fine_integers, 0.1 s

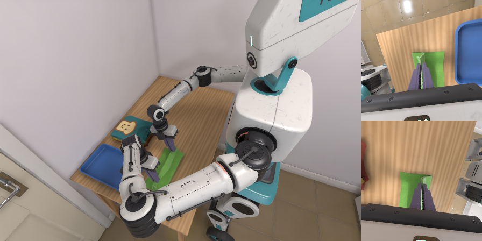R 393 90 853, -27 -2 -96, -96 -5 27, 5. L 383 274 854, -28 -2 -96, 96 4 -28, 5. Base. Camera 105 548 1662, 31 -60 -74, -90 -44 -1
39267,8985,85317,21196,-20200,-2655,509,38337,27424,85381,-20285,-21256,3058,546,0,0,0

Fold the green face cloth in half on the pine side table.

39891,8999,84434,21275,-20272,-2520,676,39117,27506,84438,-20382,-21366,2833,711,-1,-3,-2
